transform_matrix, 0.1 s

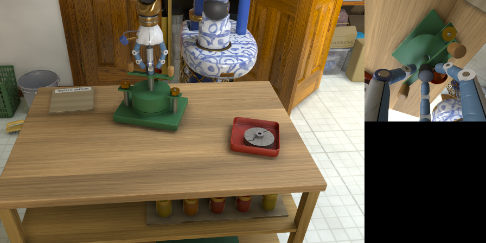R 478 -284 187, 0 1 -100, -100 2 0, 40, tips 0 -27 146, 25 15 146, -24 14 147. Base. Camera 1571 -288 761, -80 8 -59, 9 100 2
matrix: -0.019 -1.000 0.003 0.478 -1.000 0.019 0.008 -0.284 -0.008 -0.003 -1.000 0.187; gripper: 0.040; thumb: 0.000 -0.027 0.146; index: 0.025 0.015 0.146; middle: -0.024 0.014 0.147
base: 0.000 0.000 0.000

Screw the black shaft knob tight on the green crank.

matrix: 0.257 -0.966 0.001 0.478 -0.966 -0.257 0.009 -0.284 -0.008 -0.003 -1.000 0.187; gripper: 0.041; thumb: 0.000 -0.028 0.147; index: 0.024 0.014 0.146; middle: -0.025 0.015 0.147
